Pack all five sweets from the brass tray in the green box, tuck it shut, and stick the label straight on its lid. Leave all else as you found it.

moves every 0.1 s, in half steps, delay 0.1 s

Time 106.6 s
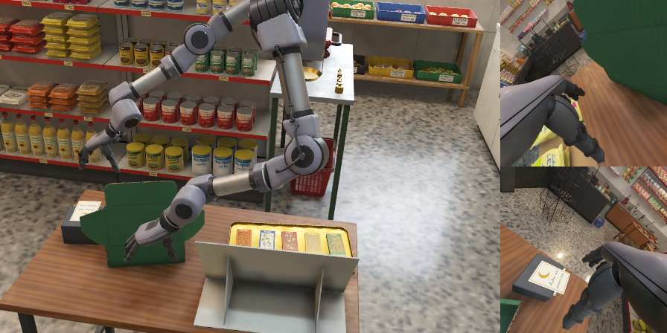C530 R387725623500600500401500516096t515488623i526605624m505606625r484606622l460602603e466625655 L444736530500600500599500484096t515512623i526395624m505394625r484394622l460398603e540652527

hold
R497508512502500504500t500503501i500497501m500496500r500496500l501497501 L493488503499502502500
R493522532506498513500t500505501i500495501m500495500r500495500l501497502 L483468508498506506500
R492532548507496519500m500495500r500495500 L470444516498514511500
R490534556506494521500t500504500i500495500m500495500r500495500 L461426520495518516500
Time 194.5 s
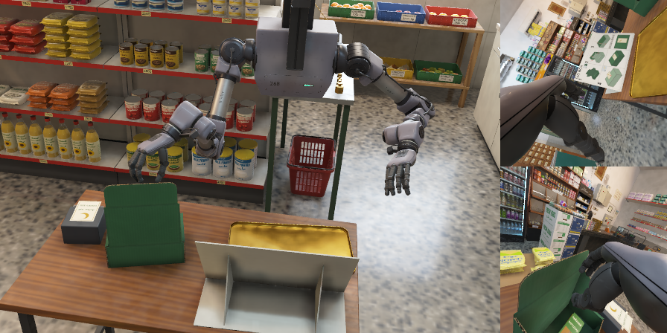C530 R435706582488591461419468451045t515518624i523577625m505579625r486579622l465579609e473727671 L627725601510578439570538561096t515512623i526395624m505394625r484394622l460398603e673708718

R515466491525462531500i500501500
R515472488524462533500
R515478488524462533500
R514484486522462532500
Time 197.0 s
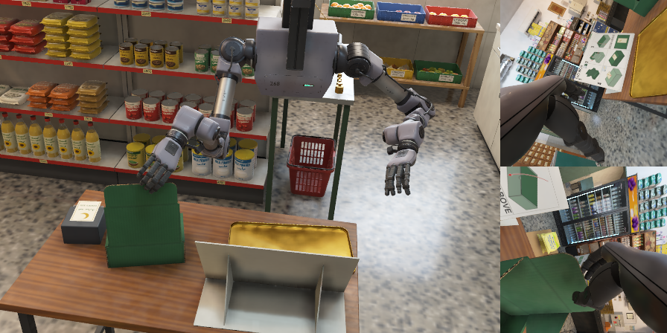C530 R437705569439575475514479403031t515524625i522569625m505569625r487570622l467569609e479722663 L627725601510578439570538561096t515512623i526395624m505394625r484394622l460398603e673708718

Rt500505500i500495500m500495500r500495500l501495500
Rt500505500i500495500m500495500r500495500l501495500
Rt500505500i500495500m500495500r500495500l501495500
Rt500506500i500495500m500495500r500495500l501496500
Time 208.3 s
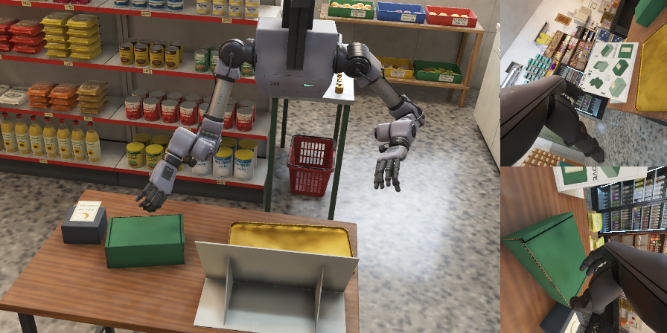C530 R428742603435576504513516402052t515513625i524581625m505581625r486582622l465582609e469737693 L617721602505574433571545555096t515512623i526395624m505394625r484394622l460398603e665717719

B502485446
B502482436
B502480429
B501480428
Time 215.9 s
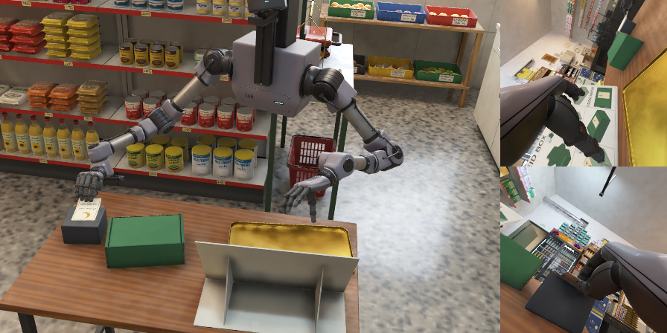C530 R374759628499542409500409458000t515542624i521553625m505554625r489553621l471550610e420739741 L547739586478574437586545523096t515512623i526395624m505394625r484394622l460398603e636735675

R499460512
R501450510
R499446512
R500434514
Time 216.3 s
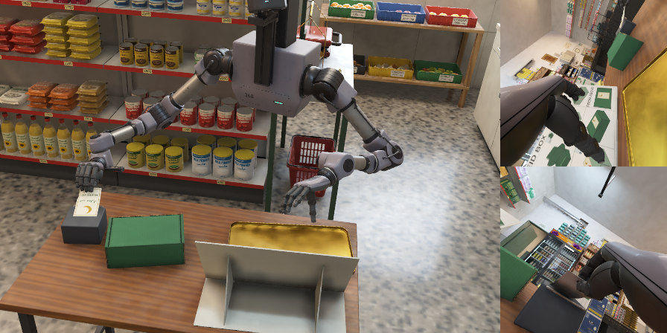C530 R374751631499543409500409457000t515542623i521553625m505554625r489551621l471550610e418737748 L547739586478574437586545523096t515512623i526395624m505394625r484394622l460398603e636735675

R499424512
R500428507
R499438504
R501462503
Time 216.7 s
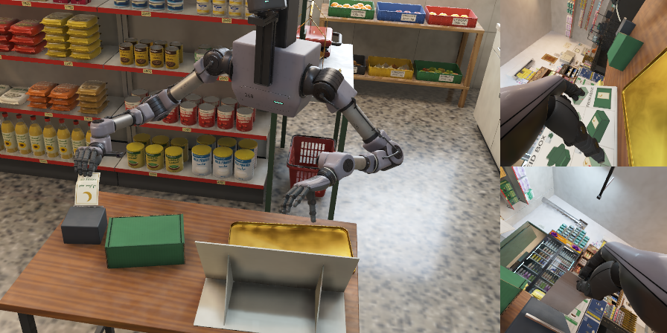C530 R374736633499543410500410457000t515542623i521553625m505554625r489551621l471550610e413732755 L547739586478574437586545523096t515512623i526395624m505394625r484394622l460398603e636735675

hold
hold
hold
hold
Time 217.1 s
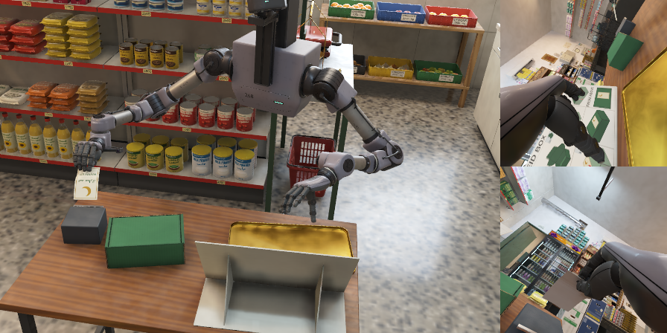C530 R374733634499542409500409458000t515542623i521553625m505554625r489551621l471550610e412729757 L547739586478574437586545523096t515512623i526395624m505394625r484394622l460398603e636735675

R513488484501494503500
R529476464502488504500
R544464440506480506500
R551462426511476509500m500495497
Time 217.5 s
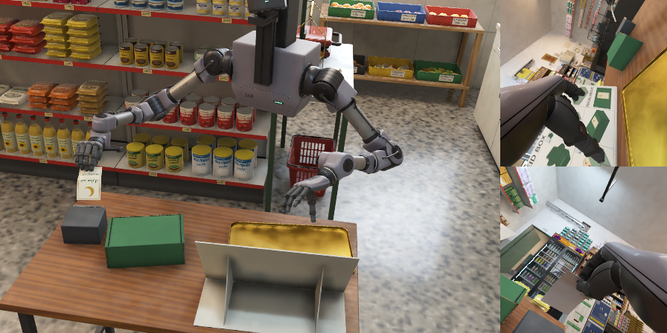C530 R378730629504543410504410457000t515542623i521553625m505554625r489551621l471550610e412731754 L547739587478574437586545523096t515512623i526395624m505394625r484394622l460398603e636735675

R555466414518478509500
R553478408525482509500
R555488402531488508500
R555494399538494508500
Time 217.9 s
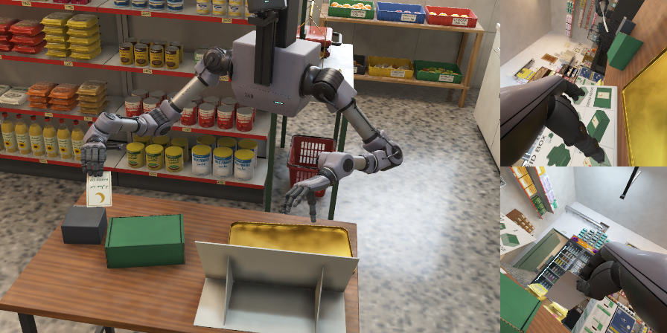C530 R390725611514556418517417446000t515542623i521553625m505553625r489551621l471550610e418737732 L547739586479574436586545523096t515512623i526395624m505394625r484394622l460398603e636735675

R558496402542498506500
R560498405546502506500
R568498411549506506500
R576498418551510507500
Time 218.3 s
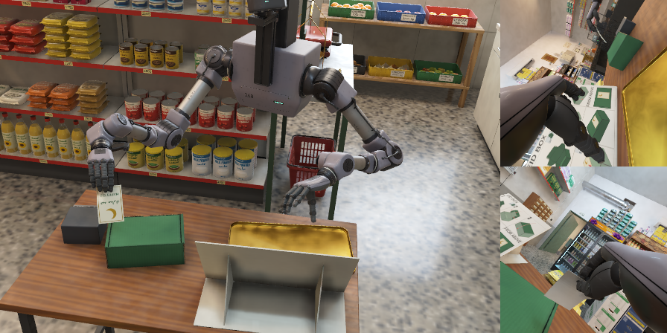C530 R402725591513578439521438424000t515542623i521553625m505553625r489551621l471550610e431734702 L547739586479574436586545523096t515512623i526395624m505394625r484394622l460398603e636735675

R582500430551516510500
R585502441550518511500
R576506457540516512500
R560510470528512512500
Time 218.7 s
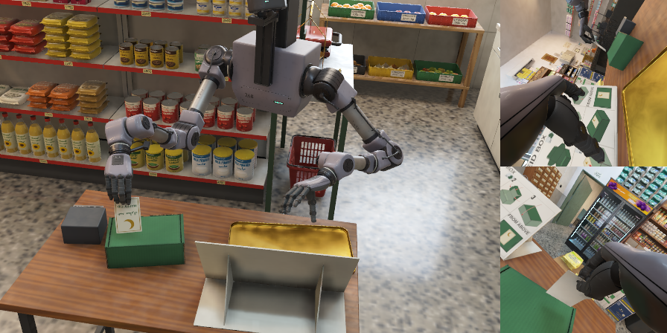C530 R419726578504595469514469406000t515542623i521553625m505553625r489551621l471550610e449723678 L548739586479574436587545523096t515512623i526395624m505394625r484394622l460398603e636735675

R533510486516506508500
hold
hold
hold
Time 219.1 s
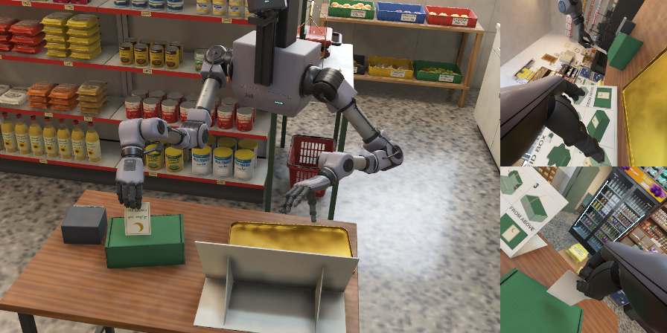C530 R425727576499598479512479403000t515542623i521553625m505553625r489551621l471550610e458718672 L547739586478574437586545523096t515512623i526395624m505394625r484394622l460398603e636735675

R500512493501498498500
R499524487501496496500
R498526492
R498524499499498497500
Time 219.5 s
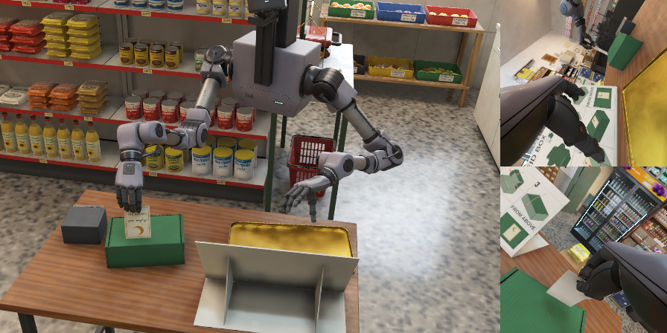C530 R425730574501598479513479403000t515542623i521553625m505553625r489551621l471550610e458717671 L547739586478574437586545523096t515512623i526395624m505394625r484394622l460398603e636735675

R498522511
R497524522
R494526534
R494528542
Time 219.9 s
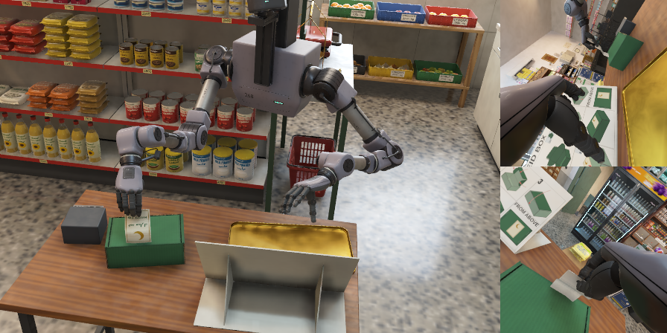C530 R424735577502598479513479403000t515542623i521553625m505553625r489551621l471550610e457720673 L547739586478574437586545523096t515512623i526395624m505394625r484394622l460398603e636735675

R495528540
R496530538
R495530533
R495532530
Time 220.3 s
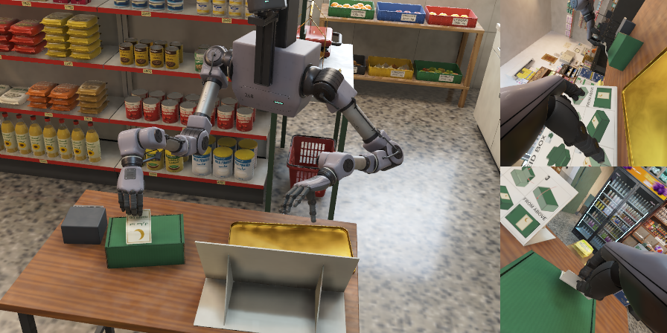C530 R423741586502598479513479403000t515542624i521553625m505553625r489551621l471550610e458729679 L547739586478574437586545523096t515512623i526395624m505394625r484394622l460398603e636735675

R496532528
R497532527
R496532524
R496532521
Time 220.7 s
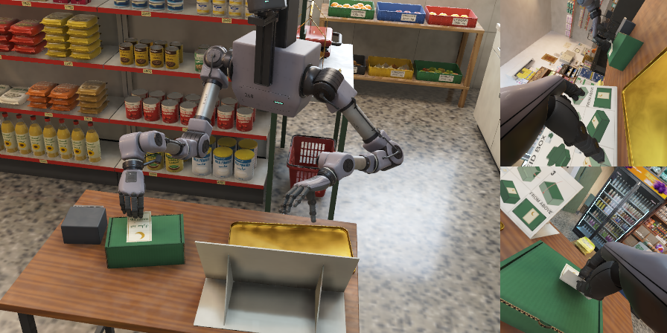C530 R422747591502598479513479403000t515542624i521553625m505553624r489551621l471550610e458735685 L547739586478574437586545523096t515512623i526395624m505394625r484394622l460398603e636735675

R498520513
hold
R500500500t501511496m500497499
hold
